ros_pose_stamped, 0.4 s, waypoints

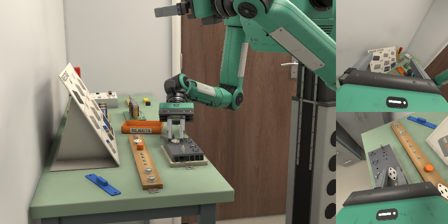R 509 17 53, 38 65 -66, 86 -51 -1, 26. L 611 223 432, 34 -94 -7, -92 -35 18, 110. Base. Camera 1067 1077 388, -44 -87 -21, -89 45 -1
right_pose: {position: {x: 0.5092, y: 0.0172, z: 0.0532}, orientation: {x: -0.792, y: -0.450, z: -0.357, w: 0.206}}
right_gripper: {position: 0.0260}
left_pose: {position: {x: 0.6114, y: 0.2231, z: 0.4318}, orientation: {x: 0.635, y: -0.363, z: 0.520, w: 0.441}}
left_gripper: {position: 0.1100}
base: {forward: 0.0000, left: 0.0000, turn_left: 0.000}

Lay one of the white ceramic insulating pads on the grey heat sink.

right_pose: {position: {x: 0.5093, y: 0.0180, z: 0.0517}, orientation: {x: -0.792, y: -0.450, z: -0.356, w: 0.206}}
right_gripper: {position: 0.0410}
left_pose: {position: {x: 0.6115, y: 0.2230, z: 0.4318}, orientation: {x: 0.635, y: -0.363, z: 0.520, w: 0.440}}
base: {forward: -0.0001, left: 0.0002, turn_left: 0.000}
